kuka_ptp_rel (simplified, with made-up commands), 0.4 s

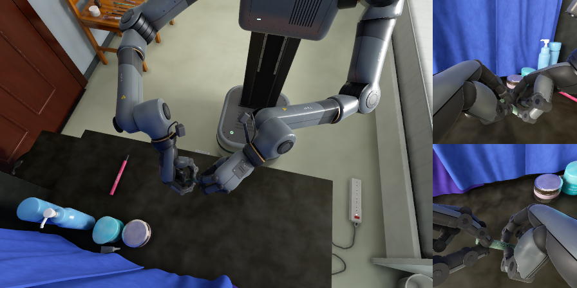R joints 32 56 -30 87 -105 52 -124, 628 -163 815, -1 71 -71, 91 -29 -30, 0, tips 12 38 106, 25 55 109, 6 45 63, -14 42 56. L joints 38 18 -46 95 24 -40 61, 624 -137 856, 8 -69 -72, -94 20 -29, 0, tips 17 -41 123, 24 -52 123, 6 -59 124, -14 -43 56. Torso joints 541. Camera 801 -58 1462, -42 -10 -90, -22 98 0

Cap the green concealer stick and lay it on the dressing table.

R: PTP_REL {A1 0.02, A2 -0.02, A3 -0.02, A4 0.01, A5 -0.03, A6 0.01, A7 0.05}
R: SET_thumb({thumb_x 0.3, thumb_y -8.9, thumb_z 7.5})
R: SET_index({index_x 1.0, index_y 7.1, index_z 8.6})
R: SET_ring({ring_x -0.2, ring_y 1.4, ring_z -0.2})
L: PTP_REL {A1 0.15, A2 1.69, A3 0.75, A4 1.92, A5 1.62, A6 -1.01, A7 -0.37}
L: SET_thumb({thumb_x -2.1, thumb_y 7.4, thumb_z 5.2})
L: SET_index({index_x 0.5, index_y -4.3, index_z 2.1})
L: SET_middle({middle_x 0.0, middle_y -3.2, middle_z 2.8})
